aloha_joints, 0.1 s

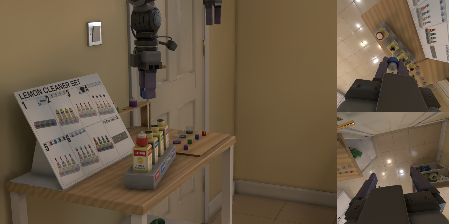R joints -38 111 22 127 -66 3 138, 348 -394 410, 0 0 -100, 0 -100 0, 94. L joints 66 102 -111 113 -47 -11 146, 201 542 248, 0 0 -100, 77 -63 0, 30. Torso joints 760. Base. Camera -476 1834 505, 42 -88 -21, -90 -43 -1
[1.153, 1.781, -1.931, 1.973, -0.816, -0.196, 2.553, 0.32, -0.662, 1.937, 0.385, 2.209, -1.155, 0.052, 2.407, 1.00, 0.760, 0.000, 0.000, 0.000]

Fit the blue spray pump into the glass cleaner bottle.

[1.130, 1.738, -1.966, 1.935, -0.754, -0.198, 2.551, 0.14, -0.662, 1.937, 0.385, 2.209, -1.155, 0.052, 2.407, 1.00, 0.760, 0.000, 0.000, 0.000]
